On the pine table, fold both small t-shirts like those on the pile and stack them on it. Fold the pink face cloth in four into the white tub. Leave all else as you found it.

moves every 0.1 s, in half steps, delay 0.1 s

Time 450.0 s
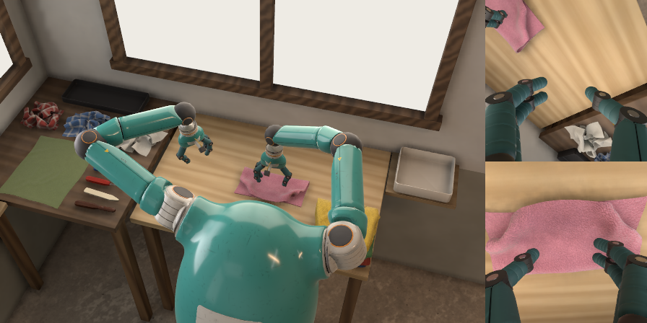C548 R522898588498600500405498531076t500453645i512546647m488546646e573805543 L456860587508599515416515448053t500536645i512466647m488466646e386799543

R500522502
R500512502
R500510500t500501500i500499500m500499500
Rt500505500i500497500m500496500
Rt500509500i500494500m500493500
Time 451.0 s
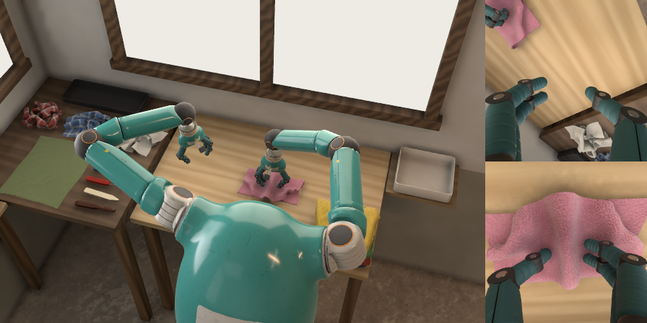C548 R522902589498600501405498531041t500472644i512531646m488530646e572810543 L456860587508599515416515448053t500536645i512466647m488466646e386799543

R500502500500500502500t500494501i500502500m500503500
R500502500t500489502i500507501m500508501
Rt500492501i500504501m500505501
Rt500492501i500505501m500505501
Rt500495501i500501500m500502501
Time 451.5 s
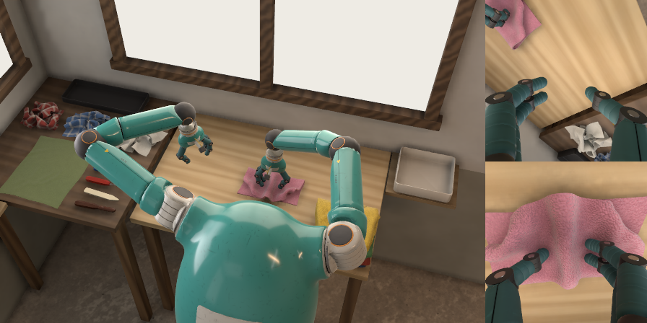C548 R522902589497600501405497531050t500467645i512534647m488534646e573810543 L456860587508599515416515448053t500536645i512466647m488466646e386799543

Rm500501501
Rt500500501i500498500m500498500
R502504500502500502500t500505500i500496500m500496500
Rt500512498i500491499m500491499e500494500
Rt500521495i500485497m500485497
R498504500t500521494i500484496m500484496
Rt500512497i500489498m500489498
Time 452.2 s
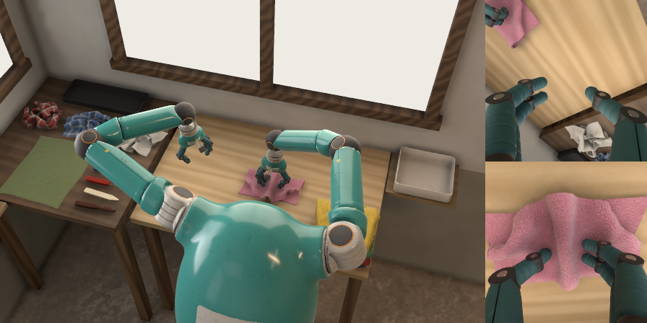C548 R522902589496600502405496531035t500475644i512527646m488527646e573808543 L456860587508599515416515448053t500536645i512466647m488466646e386799543

Rt500503501i500495500m500495500
Rt500498503i500499502
Rt500496503i500500502m500501502
hold
Rt500497502
Ri500501501
Rt500499501i500500501m500500501
Rt500504499i500496499m500496499
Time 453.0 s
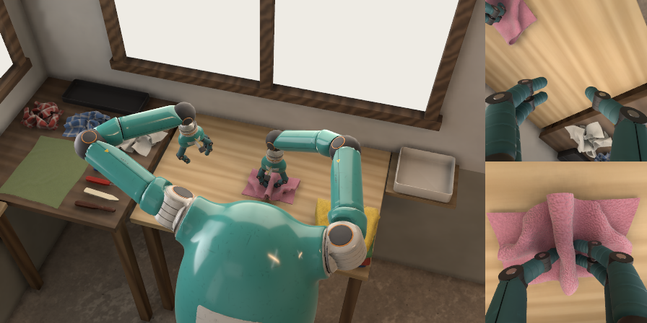C548 R522902589496600502405496530017t500483644i512518646m488518646e573809543 L456860587508599515416515448053t500536645i512466647m488466646e386799543

Rt500509497i500492498m500492498
Rt500510497i500491498m500492498
Rt500510496i500491497m500492497
Rt500513494i500489496m500489496
Rt500515493i500488495m500487495
Rt500516492i500487495m500487495
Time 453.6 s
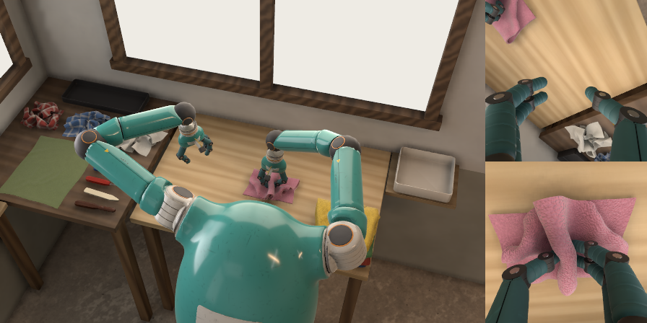C548 R522903589496600502405496530006t500489643i512512645m488512644e573809543 L456860587508599515416515448053t500536645i512466647m488466646e386799543

Rt500516492i500487495m500487495
Rt500516492
R500500500i500487495
R500490500498500498500t500517492m500487495
R500478500
R498466500500500498500
R500458500500500496500i500486495m500486495
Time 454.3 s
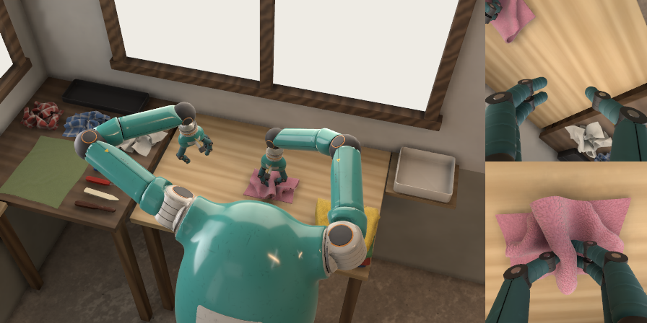C548 R522900588497600501405497530005t500490643i512512645m488512645e573807543 L456860587508599515416515448053t500536645i512466647m488466646e386799543

R500448500
R500438500498500498500i500486494
R500428500t500518491i500486494m500486494e504454494
R500424500e502450492
R500424498
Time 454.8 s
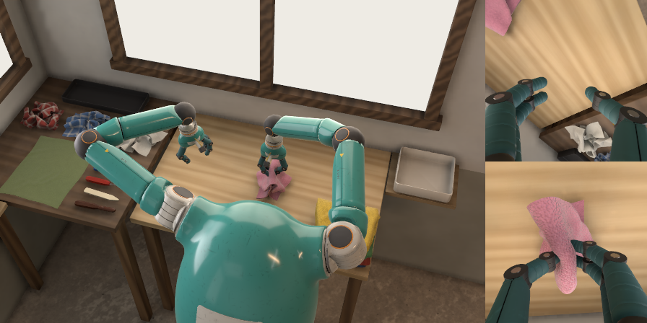C548 R522883589499600500405499531005t500489643i512511645m488511645e574798542 L456861587508599515416514448053t500536645i512466647m488466646e386799543

R498426500500500498500
R500440500m500485494
R500452500
R500472500
R500490500
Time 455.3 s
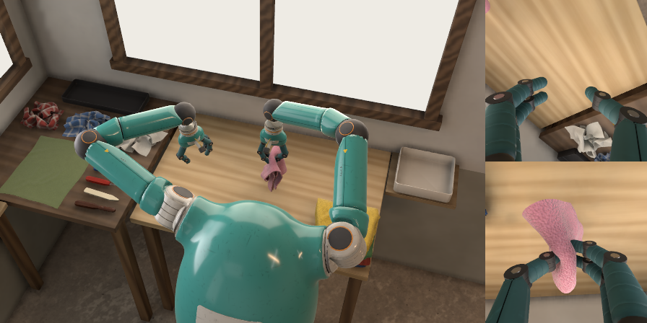C548 R522867588500600501405500531005t500489643i512511645m488511645e575788539 L456860587508599515416515448053t500536645i512466647m488466646e386799543

Ri500485494
hold
hold
hold
hold
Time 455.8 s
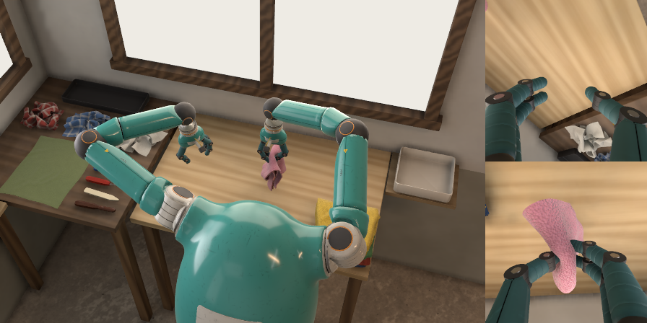C548 R522866588500600500405500531005t500489644i512511645m488511645e575788539 L456860587508599515416515448053t500536645i512466647m488466646e386799543

R504496500498514500500 L506502500498490486500t500501500i500499500m500499500
R508492500498528500500e500484494 L514502500496480474500i500498500m500498500
R512486500500534500500 L520502500496476470500
R514484498500534498500 L524502500496476470500t500501500m500498500
R516484500500534500500 L528504500496476470500t500501500
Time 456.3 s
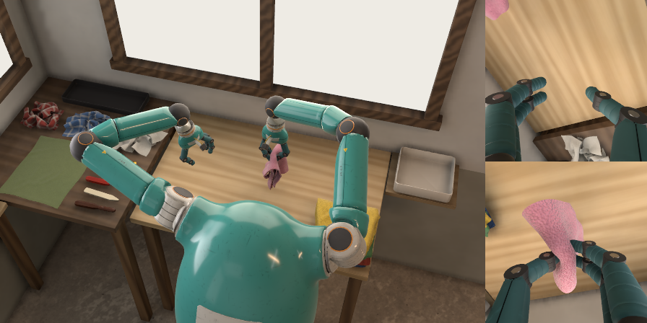C548 R524864588500600500412500548004t500489644i512510645m488511645e575785538 L460861587523596515428527437055t500536645i512464647m488464646e384797539

R518480500500534500500 L532506500496476470500t500502500i500499500
R520478500500534500500 L534506498496476470500
R520478498500532500500 L534506498494476470500i500498500m500499500
R520478498500532500500 L536506500494478468500
R520476500500534500500e508476488 L536508500496478470500t500501500m500498500
